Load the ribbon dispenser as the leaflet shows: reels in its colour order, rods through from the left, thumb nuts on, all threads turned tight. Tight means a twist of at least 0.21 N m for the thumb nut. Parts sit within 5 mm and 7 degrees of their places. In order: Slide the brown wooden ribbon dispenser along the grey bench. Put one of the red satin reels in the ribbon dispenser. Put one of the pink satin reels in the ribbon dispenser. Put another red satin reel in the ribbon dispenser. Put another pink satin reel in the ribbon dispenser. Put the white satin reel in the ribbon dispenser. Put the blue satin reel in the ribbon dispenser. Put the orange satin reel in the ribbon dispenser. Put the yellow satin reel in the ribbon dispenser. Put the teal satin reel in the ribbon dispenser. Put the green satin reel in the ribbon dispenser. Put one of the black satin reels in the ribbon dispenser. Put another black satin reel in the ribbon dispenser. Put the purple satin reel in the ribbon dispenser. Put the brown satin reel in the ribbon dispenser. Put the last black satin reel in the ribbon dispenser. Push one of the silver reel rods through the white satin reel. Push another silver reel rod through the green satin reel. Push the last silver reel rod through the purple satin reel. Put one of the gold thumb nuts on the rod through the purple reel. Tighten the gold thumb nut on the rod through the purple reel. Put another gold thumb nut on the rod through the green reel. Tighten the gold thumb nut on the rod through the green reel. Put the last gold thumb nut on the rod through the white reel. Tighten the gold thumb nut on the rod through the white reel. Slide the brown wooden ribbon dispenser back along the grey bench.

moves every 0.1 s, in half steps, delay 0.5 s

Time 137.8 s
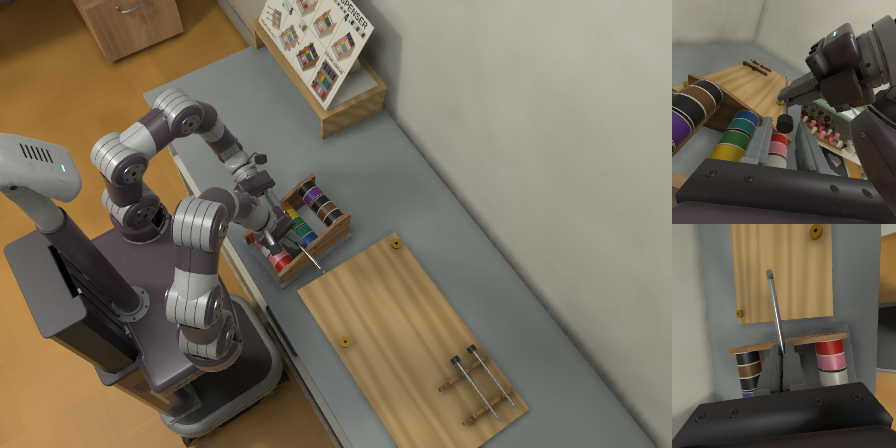C564 R485844401553585500432542441007e447737363 L473842418559524423427474436034e420764445

hold
L499498497
hold
hold
hold
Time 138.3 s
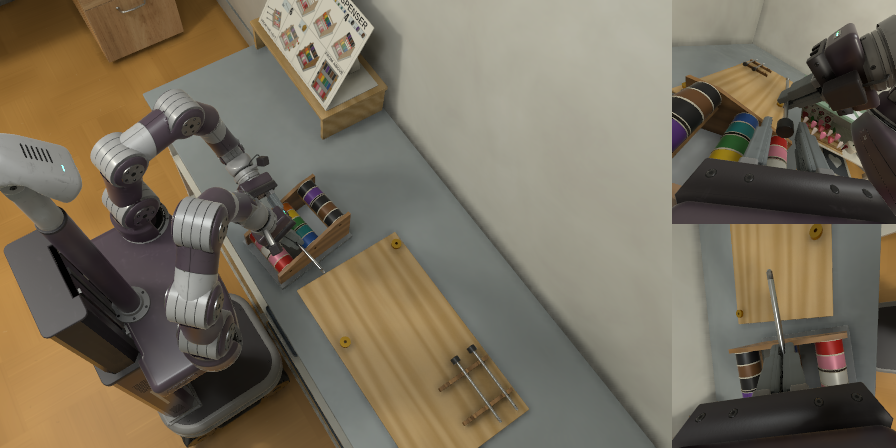C564 R485844401553585500432542441007e447737363 L474842417559524423427474436034e421764444

R498498499500500500521
hold
hold
hold
R496492495
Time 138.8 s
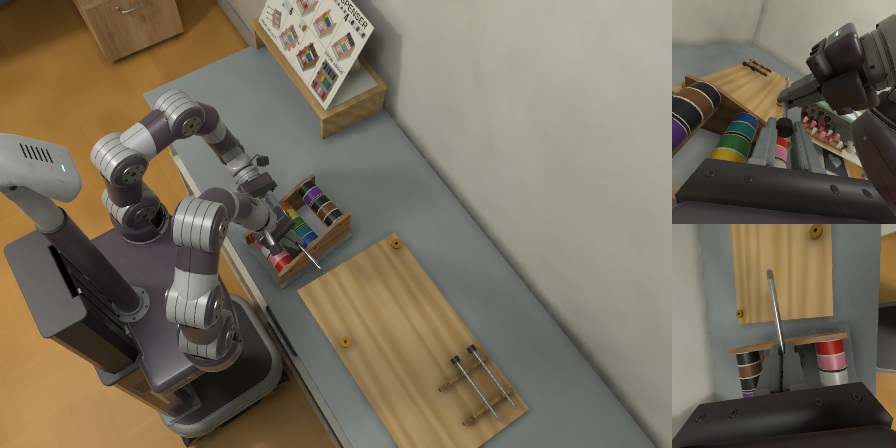C564 R485844401553585500431542441007e447737363 L474842417559524423427474436023e421764444

R491482495
R490472485 L493500505
R498468467 L482502515497500501500
R516474444 L465506533495500504500
R537484420 L446512554493500508500
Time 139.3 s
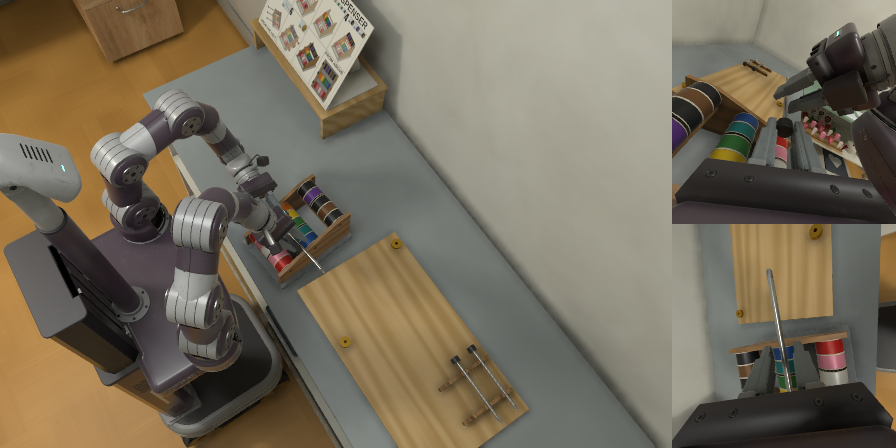C564 R485844401553585500431542441028e447737363 L474842417559524423428474436023e421764444

R558496407496502502500 L428516574491500511500
R573504406491506504500 L415518587489502515500
R586512411487510506510 L408522595489502515500
R599516416483514509500 L405524597488502516500
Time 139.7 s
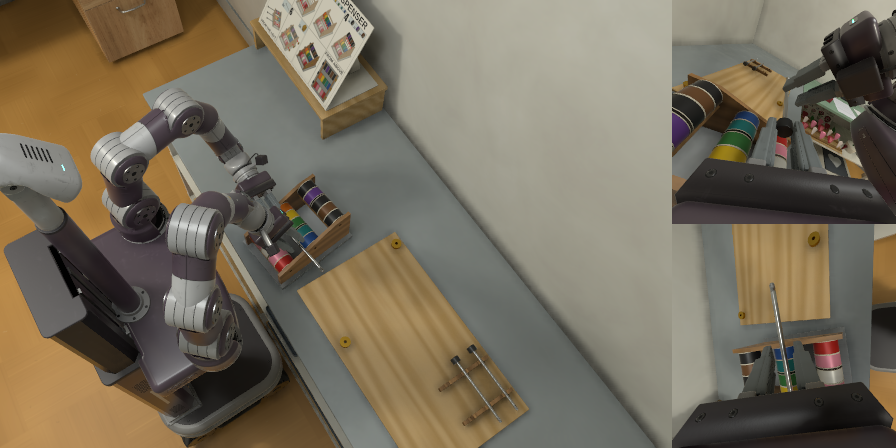C564 R484839398553585500432543441028e445734357 L472842419559523423428473437023e420765445

R608520421481516512500 L406524596488502516500
R612524421483516513500 L406524596488504516500
R612526421486512513500 L412528588489504515500
R612526421487510511500 L424534576493502512500
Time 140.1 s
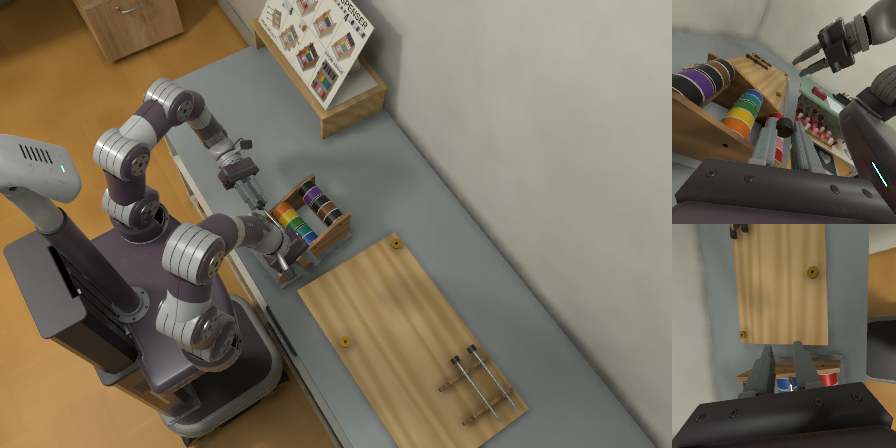C564 R496838381551586498430540441028e447732347 L458845433558523421430464438023e412768457

R612528421489508507500 L443548555494502510500
R612530421493506505500 L462562534
R611532423495504504500 L480570514498500503500
R611532423499504502500 L495568501
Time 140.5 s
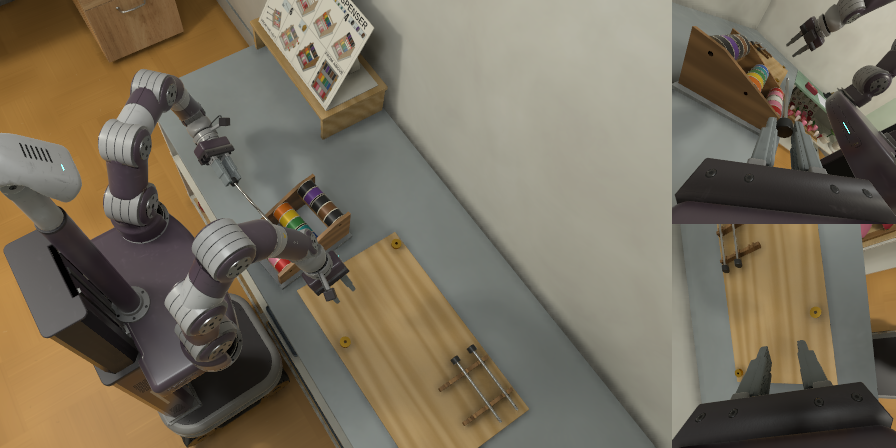C564 R518842366541590484421527445038e462734350 L437850454554522419434451443023e399777470

R612532421503502499500 L501558494
R612532421504498498500 L503540495
R609532422505496496500 L500522496
R609532422506496494500 L499508497
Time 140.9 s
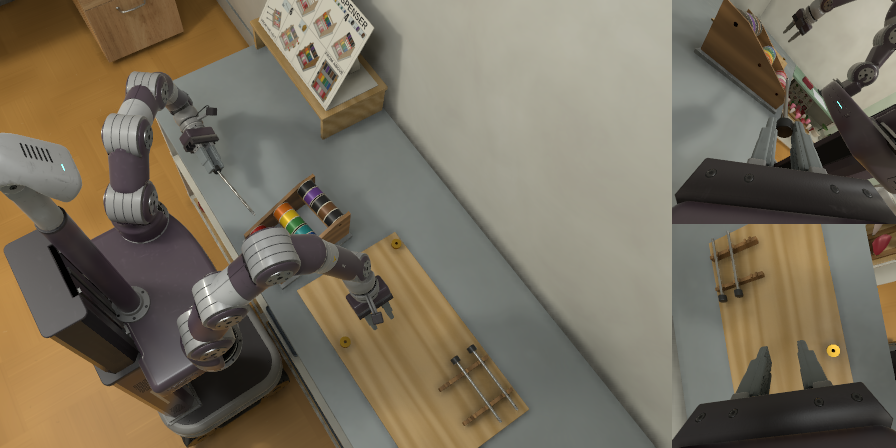C564 R542849351533591476416517448038e482742349 L424860466552521417437444446023e392790479

R607532426508496491500
R604530428508496491500
R586524439506496490500
R560516456503498490500
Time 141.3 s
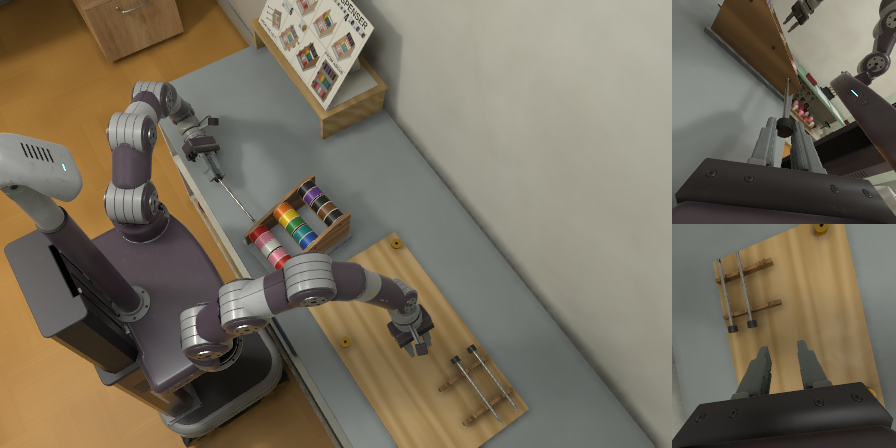C564 R565856336531592477416516449038e498754342 L424872466552521417437443446023e392801481

R534508473502498492500
R516502488
hold
hold
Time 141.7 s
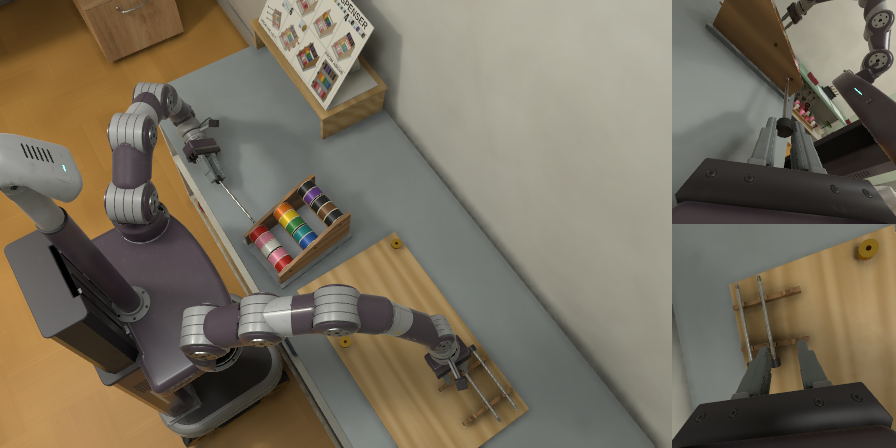C564 R588863322535592482418521448038e511770332 L424874466552522417438443446023e392801481

hold
hold
hold
L497498501
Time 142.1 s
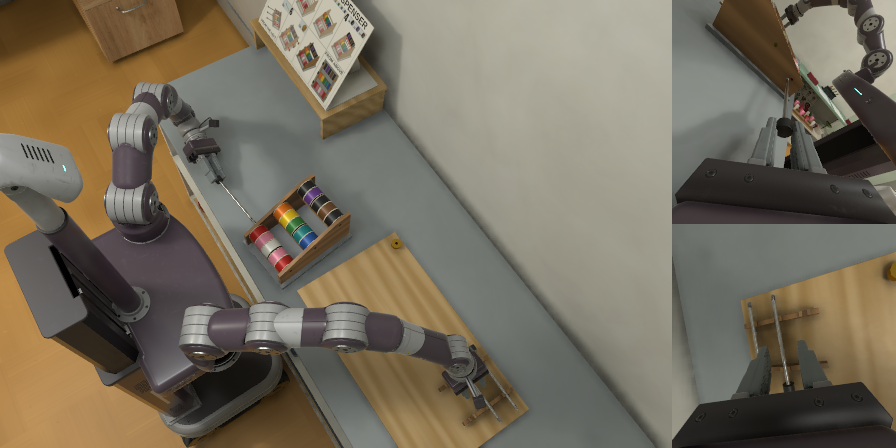C564 R597865316539591485419526447038e514778328 L424874466552522417438443446023e392801481

hold
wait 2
R502514504500500500481 L494498494
R508532509 L493496489498500499500
R514550515500502500500 L491496483498498499500
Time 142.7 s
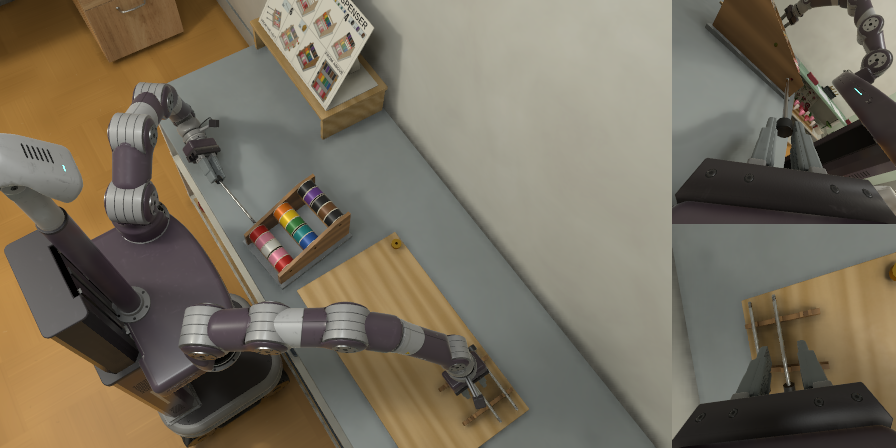C564 R597865316539591485419526447038e514778328 L424874466552522417438443446023e392801481

R518558517 L491498483498498499500
R514556515 L495498485
R512546511 L499498490
R508532507
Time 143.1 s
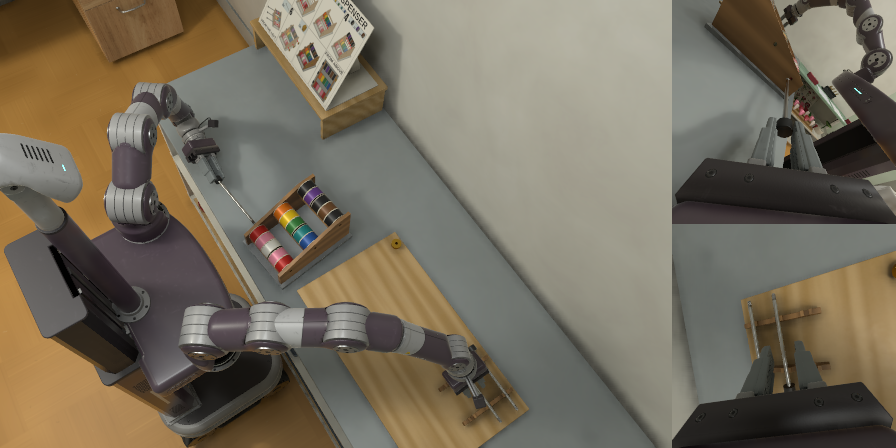C564 R598867317539591485419526447019e515779328 L423874466552521417438443446023e391801481

R503520502
R500508500
R500502500
hold
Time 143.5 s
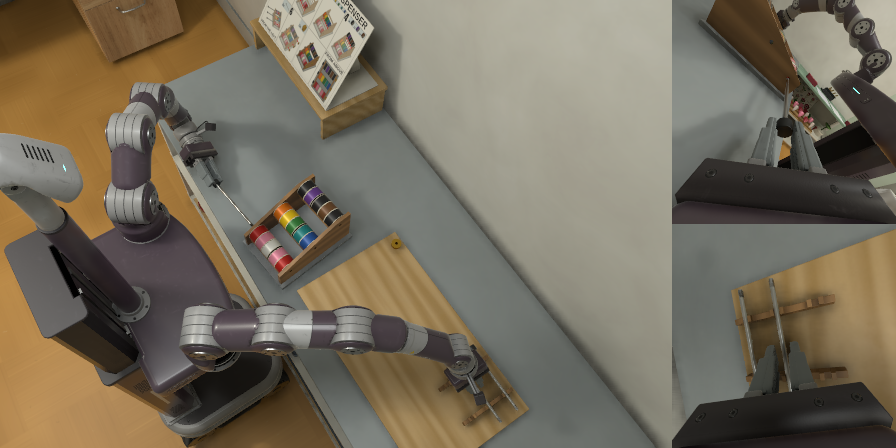C564 R601879320539591484419525448019e518790330 L422873463553520418438443446023e390800480

R498498499500500500481
hold
hold
hold
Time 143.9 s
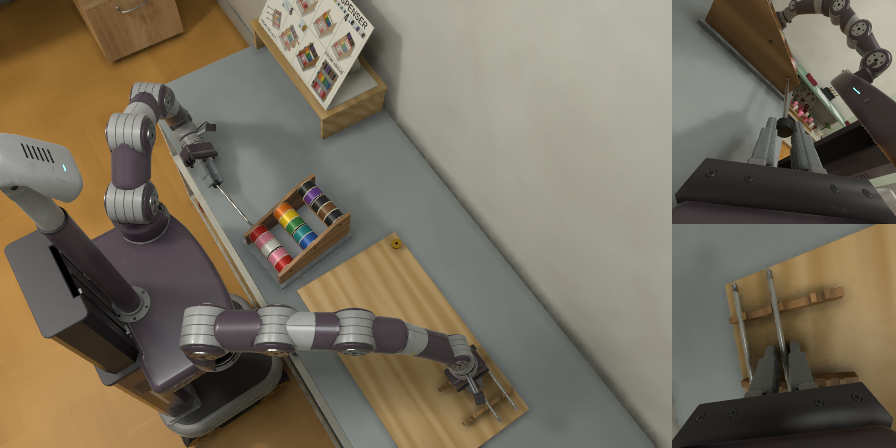C564 R602883321539591484419526447019e519796331 L422873462553520418438443446023e390800480

hold
hold
hold
hold
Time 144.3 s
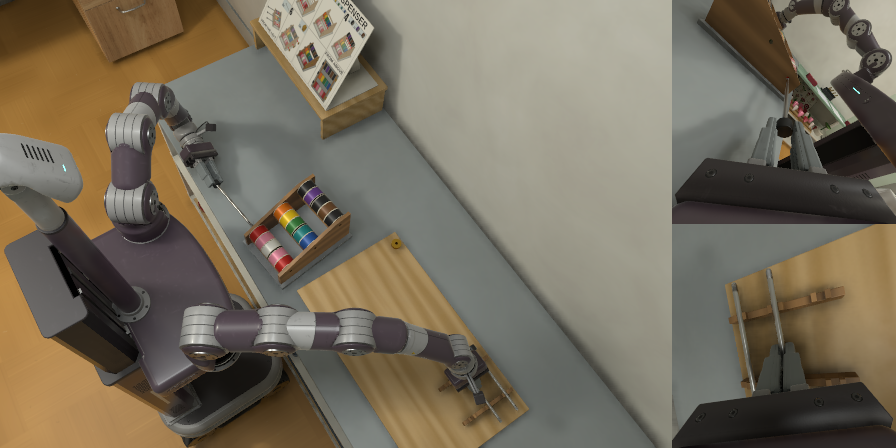C564 R602883321539591484419526447007e519796331 L422874462553520418438443446023e390800480

R497496501
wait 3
L499498497
L500498496
L502498492
L503498490
L506498490
L506498490
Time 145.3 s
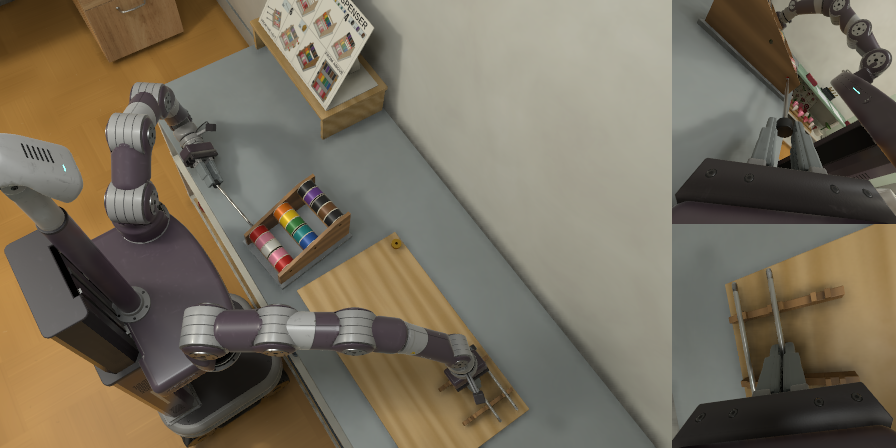C564 R602883321539591484419526447007e519796331 L422874462553520418438443446023e390800480

L505498491
L503498495500500500500
hold
hold
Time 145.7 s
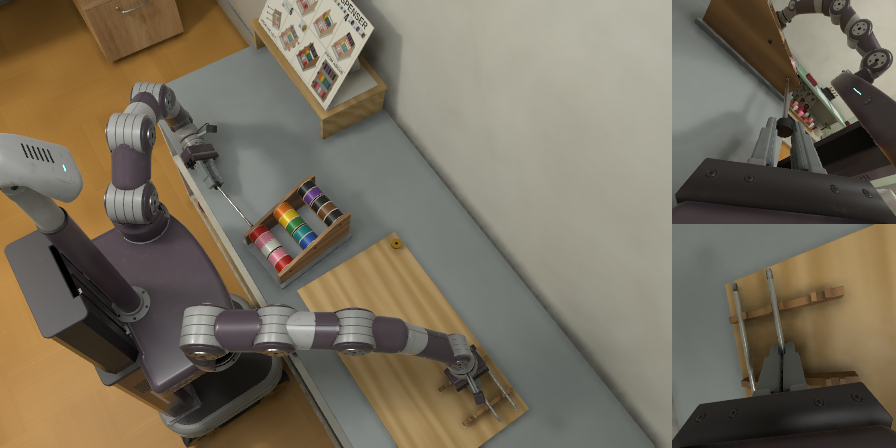C564 R602883321539591484419526447007e519796331 L423873461553520418438443446023e391800480

hold
L500498496
L505498491
L508498486
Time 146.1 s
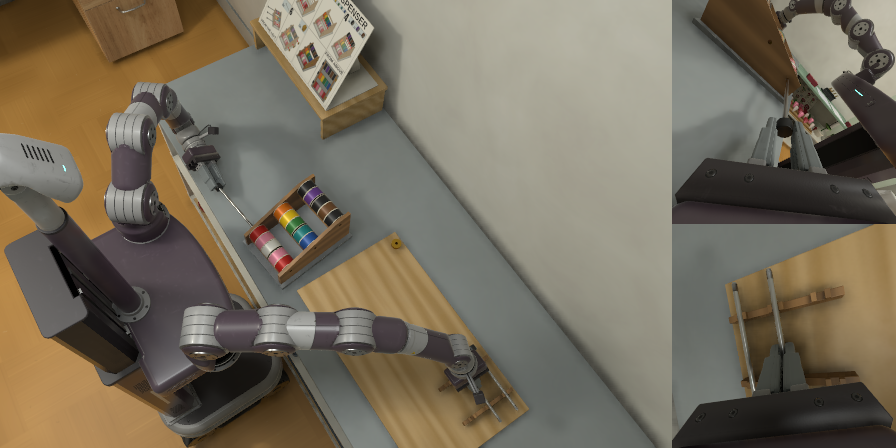C564 R602883321539591484419526447007e519796331 L425873460553521418438443446023e392799479

L511498481
L516498477
L520498473
L522498469
L522498469
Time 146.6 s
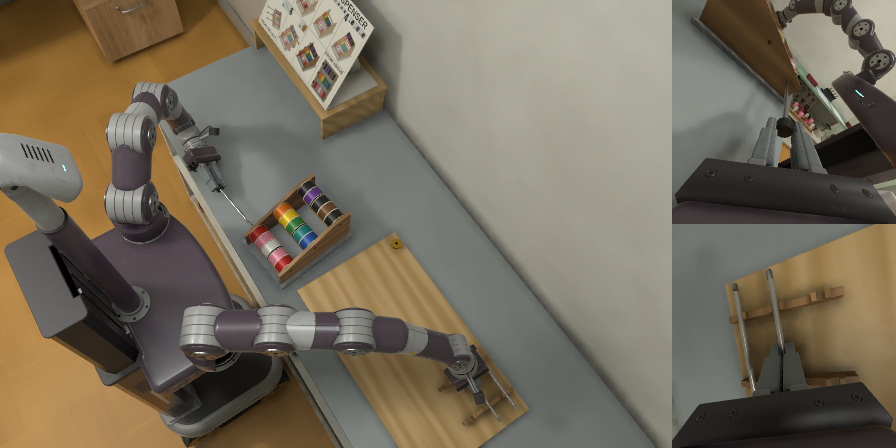C564 R602883321539591484419526447007e519796331 L426873459553521418438443446023e392799479

L518498476
L513498482
hold
hold
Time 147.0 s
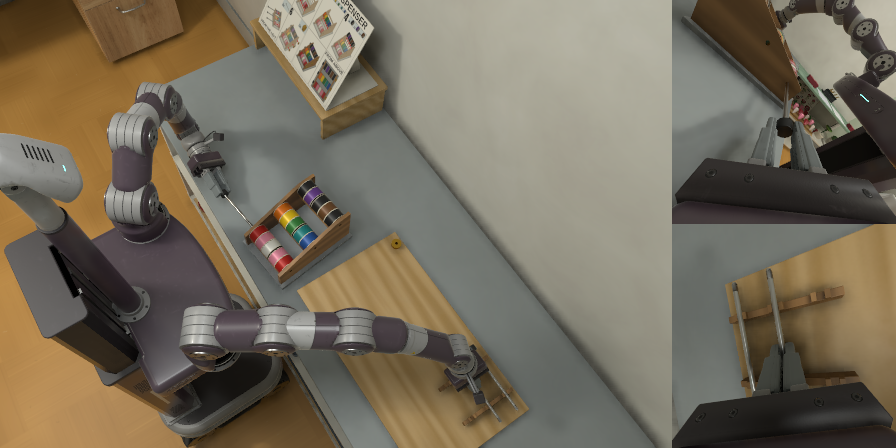C564 R602883321539591484419526447007e519796331 L430873454553520418438443446023e395798478

hold
hold
L505500491
L513500482
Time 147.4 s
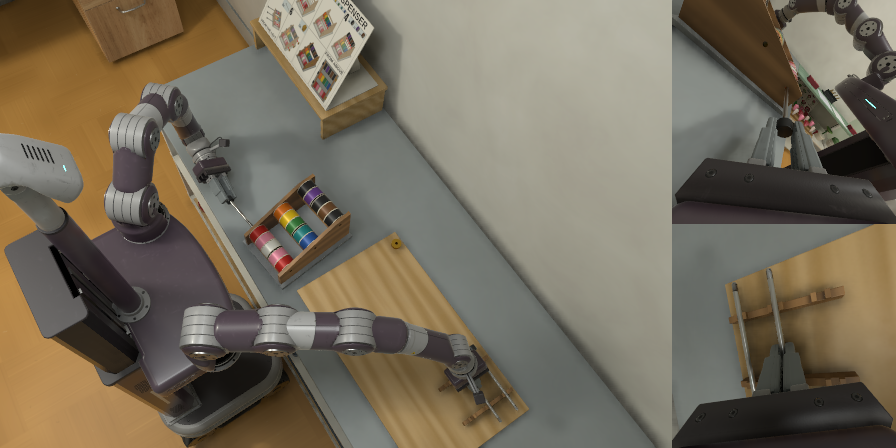C564 R602883321539591484419526447007e519796331 L434873449553520418438443446023e399796476

L521498471
L525498464
L529498461
L529498461
L529498461
